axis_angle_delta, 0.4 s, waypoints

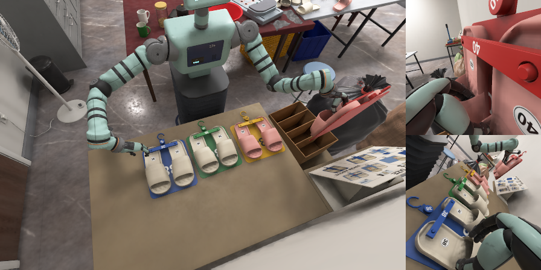R 466 -433 927, 1 1 -100, 25 97 2, 40, tips 12 13 104, 17 66 105, 3 66 106. L 606 464 1037, 59 9 -80, 14 -99 0, 42, tips 12 -14 104, 17 -68 105, 3 -70 105. Base. Camera 898 -278 1715, -48 16 -86, 32 95 0

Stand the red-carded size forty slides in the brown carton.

right position: 0.0 0.0 0.0; rotation: 1.00 0.00 0.03 0.1; gripper: 4.0; thumb: 0.0 0.0 0.0; index: 0.1 0.0 0.0; middle: 0.0 0.0 0.0
left position: -0.1 0.0 0.1; rotation: 0.34 -0.94 0.01 0.1; gripper: 2.7; thumb: 0.5 -4.1 -1.7; index: 0.0 2.9 -0.8; middle: 0.1 1.6 -0.4
base: 0.1 0.7 0.0
